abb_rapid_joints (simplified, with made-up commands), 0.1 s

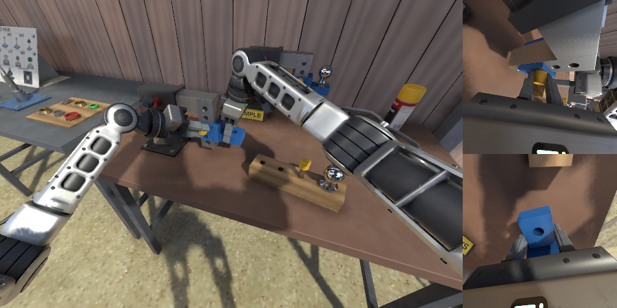R joints 76 7 -52 51 62 -96 -30, 599 -55 96, 9 20 -98, -91 41 0, 51. L joints 46 22 -33 87 72 -60 -152, 582 27 121, 42 -78 -47, -27 -60 76, 22. Torso joints 337. Base. Camera 124 -9 419, 76 -8 -65, -11 -99 0
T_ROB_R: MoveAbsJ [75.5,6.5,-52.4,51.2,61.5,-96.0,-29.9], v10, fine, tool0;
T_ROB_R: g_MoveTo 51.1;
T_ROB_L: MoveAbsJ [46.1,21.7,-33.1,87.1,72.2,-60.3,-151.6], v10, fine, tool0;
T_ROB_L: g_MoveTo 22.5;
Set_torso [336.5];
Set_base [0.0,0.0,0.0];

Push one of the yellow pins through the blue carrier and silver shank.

T_ROB_R: MoveAbsJ [75.7,6.2,-52.5,50.8,61.5,-95.9,-29.8], v30, fine, tool0;
T_ROB_R: g_MoveTo 72.1;
T_ROB_L: MoveAbsJ [46.0,21.6,-32.9,86.7,72.7,-60.0,-152.1], v30, fine, tool0;
T_ROB_L: g_MoveTo 40.5;
Set_base [0.3,0.0,0.0];
